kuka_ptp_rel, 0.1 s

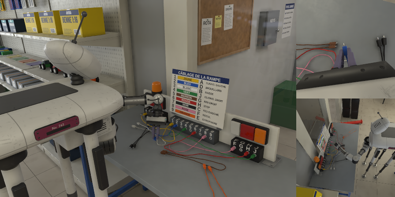R joints -67 97 88 107 -121 -98 108, 627 58 80, -37 -21 -90, -50 87 0, 12. Torso joints 637. Base. Camera -255 -865 800, 63 69 -35, 72 -69 -6

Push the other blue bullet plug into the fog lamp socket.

PTP_REL {A1 -1.67, A2 1.05, A3 -0.47, A4 -2.00, A5 -1.46, A6 1.30, A7 -4.02}
GRIP(0.0)
SET_torso({t1 -2.2})
